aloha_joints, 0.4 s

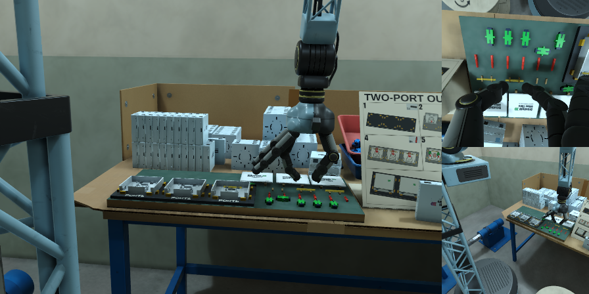R joints 27 75 15 93 -50 19 -85, 678 -160 70, 0 1 -100, -36 93 1, 26, tips 0 -26 176, 30 122 159, 0 23 178, -30 125 157. Torso joints 799. Base. Camera -257 -421 339, 86 46 -21, 47 -88 1
[0.470, 1.317, 0.270, 1.623, -0.881, 0.329, -1.484, 0.17, 0.000, -0.026, 0.176, 0.030, 0.122, 0.159, 0.000, 0.023, 0.178, -0.030, 0.125, 0.157, 0.799, 0.000, 0.000, 0.000]

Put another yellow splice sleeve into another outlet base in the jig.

[0.464, 1.318, 0.264, 1.622, -0.882, 0.320, -1.478, 0.17, 0.000, -0.026, 0.176, 0.030, 0.125, 0.156, 0.000, 0.023, 0.178, -0.030, 0.125, 0.157, 0.799, 0.000, 0.000, 0.000]
